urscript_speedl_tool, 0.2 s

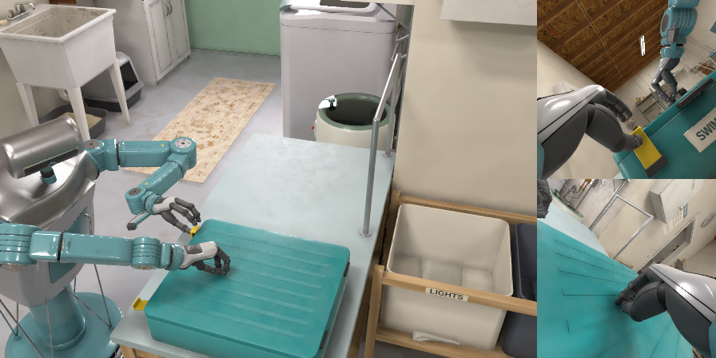R -167 978 981, 37 92 14, 85 -39 34, 0, tips 12 47 120, 24 47 124, 3 54 126. L -258 968 1156, 76 48 -44, -41 88 24, 37, tips 15 -19 124, 21 -71 125, 4 -72 125. Base. Camera 1893, -2 57 82, 100 4 0

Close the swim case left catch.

speedl(in_tool([0.000, -0.001, 0.001, 0.00, 0.00, 0.00]), a=5) # right
rq_move(255) # right
set_thumb([0.000, 0.000, 0.000]) # right
set_index([0.000, 0.000, 0.000]) # right
set_middle([0.000, 0.000, 0.000]) # right
speedl(in_tool([0.007, 0.007, -0.024, -0.02, 0.02, 0.00]), a=5) # left
rq_move(168) # left
set_thumb([0.002, -0.007, 0.005]) # left
set_index([0.000, 0.000, 0.000]) # left
set_middle([0.000, 0.000, 0.000]) # left
set_base([0.000, 0.000, 0.00])
